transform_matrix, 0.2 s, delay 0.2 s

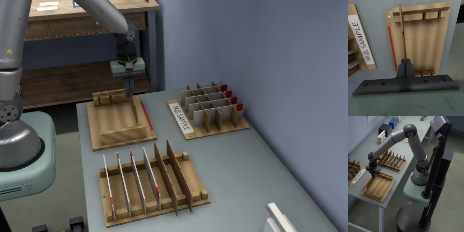R 415 181 121, 0 0 -100, -100 0 0, 2. Base. Camera 274 -819 725, 24 78 -58, 96 -29 1
matrix: 0.004 -1.000 0.001 0.415 -1.000 -0.004 0.003 0.181 -0.003 -0.001 -1.000 0.121; gripper: 0.002
base: 0.000 0.000 0.000

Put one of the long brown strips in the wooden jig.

matrix: 0.004 -1.000 0.001 0.416 -1.000 -0.004 0.003 0.181 -0.003 -0.001 -1.000 0.085; gripper: 0.000
